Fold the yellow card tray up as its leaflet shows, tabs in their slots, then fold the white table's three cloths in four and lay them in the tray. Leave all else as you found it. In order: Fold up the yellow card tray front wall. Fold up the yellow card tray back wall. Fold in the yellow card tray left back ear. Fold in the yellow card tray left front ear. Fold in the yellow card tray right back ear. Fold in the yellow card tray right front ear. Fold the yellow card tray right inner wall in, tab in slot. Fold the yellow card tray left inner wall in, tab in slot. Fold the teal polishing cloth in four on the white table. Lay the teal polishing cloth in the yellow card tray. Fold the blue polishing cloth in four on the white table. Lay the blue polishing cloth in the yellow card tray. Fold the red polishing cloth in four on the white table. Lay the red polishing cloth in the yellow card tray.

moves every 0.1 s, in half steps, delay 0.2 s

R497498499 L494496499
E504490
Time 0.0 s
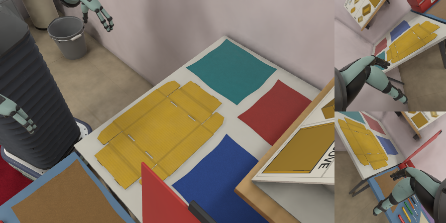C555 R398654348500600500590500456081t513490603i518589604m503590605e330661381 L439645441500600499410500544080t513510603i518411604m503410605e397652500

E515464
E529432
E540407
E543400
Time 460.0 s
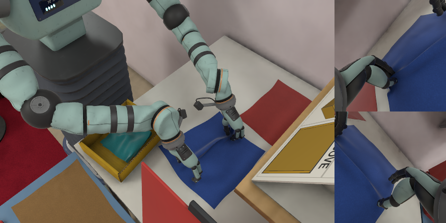C555 R515691330500600500567500426057t512504604i517575605m503574605e427626338 L551695362501600497431503573007t513469604i517448605m503449605e505642448

R497508500
R494506500
R496504501
R497504500
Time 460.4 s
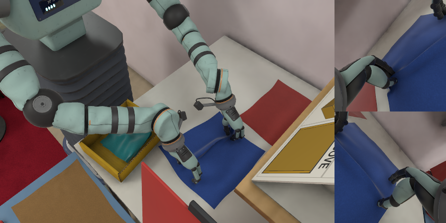C555 R515694330500600500567500426057t512504604i517575605m503574605e427626340 L551695362501600497431503573007t513469604i517448605m503449605e505642448

R497504500
hold
Rt501500500
hold
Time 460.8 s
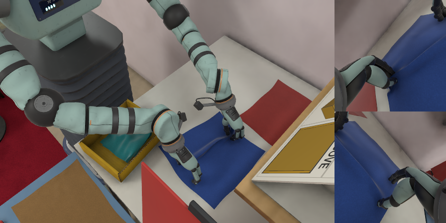C555 R515695330500600499567499426058t512504604i517575605m503574605e428627340 L551695362501600497431503573007t513469604i517448605m503449605e505642448

hold
Rt501504500i500497500m501499500
Rt501513500i500492500m500496500
R496500501t501522498i500486500m500492500
Ri500488499m500492499
Rt501512498m500494499
Rt501500500i500499500m500499500
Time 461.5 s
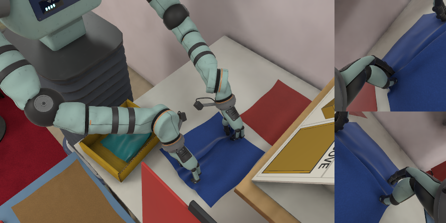C555 R515695331500600500567500426036t513518604i517565605m503569605e428627340 L551695362502600497431503573007t513468604i517448605m503449605e505642448

Rt499489502i500506501m500503501
Rt499484502i500509501m500505501
Rt499485501i500509500m500505501
Rt500487500i500507500m500503500
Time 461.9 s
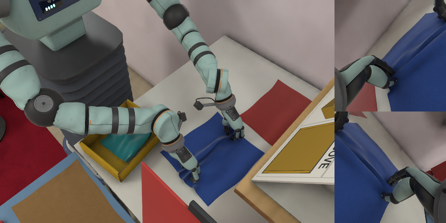C555 R515695331500600499567499426033t513520604i517564605m503567605e428627340 L551695362502600497431503573007t513469604i517448605m503449605e505642448

Rt500490500m500501500
Ri500501500
Rt500501500i500497500m500499500
Rt501514499i500493500m500497500
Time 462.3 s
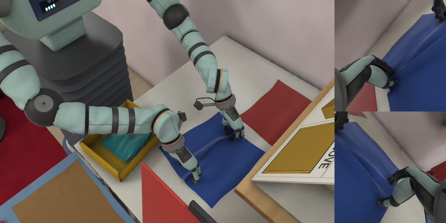C555 R515695330500600500567500426053t513506604i517572605m503570605e428627340 L551695362501600497431503573007t513469604i517448605m503449605e505642448

Rt502529495i500484498m500492499
Rt503541487i500475494m500486497
Rt502530490i500480495m500487497
Rt501511497i500491498m500490499
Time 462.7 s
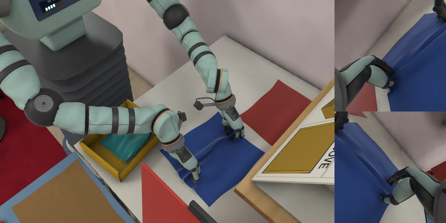C555 R515695330500600500567500426026t514524603i517560604m503565604e428627340 L551695362502600497431503573007t513469604i517448605m503449605e505642448

Rt500499502i500497500
Rt499493504i500501501m500501502
Rt499483505i500508502m500507502
Rt499478505i500514503m500511502
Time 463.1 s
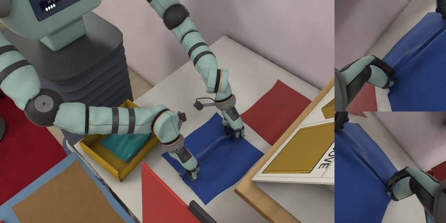C555 R515695331500600500567500426001t514538599i518550603m503553603e428627340 L551695362501600497431503573007t513469604i517448605m503449605e505642448

Rt499481503i500513502m500511502
Rt499484502i500510501m500508501
Rt499487501i500507500m500503500
Rt499488500i500505500
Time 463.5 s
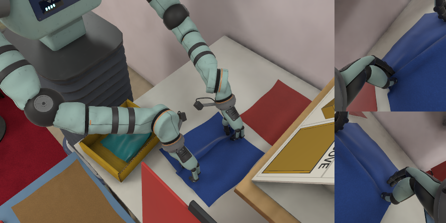C555 R515695331500600500567499426031t513520604i518563605m503564605e428627340 L551695362502600497431503573007t513469604i517448605m503449605e505642448

Rt500491500i500500499
Rt500499500i500497500m500498500
Rt500504500i500495500m500497500
Rt501515498i500492499m500496499
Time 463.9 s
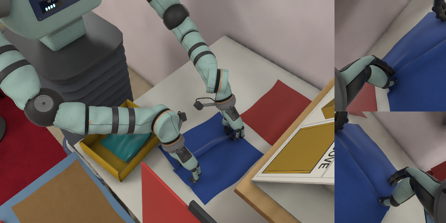C555 R515695330500600500567500426043t512510604i518567605m503565605e428627340 L551695362501600497431503573007t513469604i517448605m503449605e505642448

Rt503530493i499483497m500492498
Rt505541484i499476492m500487496
Ri499479493m501487497
Rt501513495i500490496m501490498
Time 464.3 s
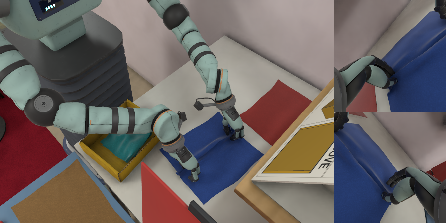C555 R515695331500600500567500426013t514530601i517554603m503559604e428627340 L551695362501600497431503573007t513469604i517448605m503449605e505642448

Rt501507498i501492498m500496500
Rt500501501i501495499m500500501
Rt499489504i501503501m500505502
Rt498481506i500508502m500509503
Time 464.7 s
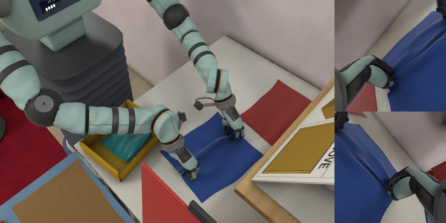C555 R515695331500600500567500426000t515540598i517550603m504549602e428627340 L551695362501600497431503573007t513469604i517448605m503449605e505642448

Rt498480505i500509502
Rt499484503i500508502m499506502
Rt499489501i500505501m499504501
Rt499492501i500504501m500503501
